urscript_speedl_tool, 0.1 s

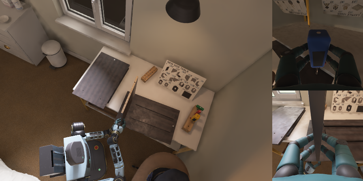R 2 1559 389, 32 42 85, 94 0 -35, 7, tips 18 -11 130, 19 12 131, -19 12 130, -19 -12 130. L 19 1873 446, 82 -25 52, -53 2 85, 34, tips 18 26 131, 19 -25 130, -19 -25 130, -19 25 131. Base. Camera 2448, 7 91 40, 100 -8 0

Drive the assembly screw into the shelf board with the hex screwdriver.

speedl(in_tool([0.000, 0.000, 0.000, 0.00, 0.00, 0.00]), a=5) # right
rq_move(255) # right
set_thumb([0.000, 0.000, 0.000]) # right
set_index([0.000, 0.000, 0.000]) # right
set_middle([0.000, 0.000, 0.000]) # right
set_ring([0.000, 0.000, 0.000]) # right
speedl(in_tool([-0.004, -0.001, 0.001, 0.00, 0.00, 0.00]), a=5) # left
rq_move(211) # left
set_thumb([0.000, 0.000, 0.000]) # left
set_index([0.000, 0.000, 0.000]) # left
set_middle([0.000, 0.000, 0.000]) # left
set_ring([0.000, 0.000, 0.000]) # left
set_base([0.000, 0.000, 0.00])
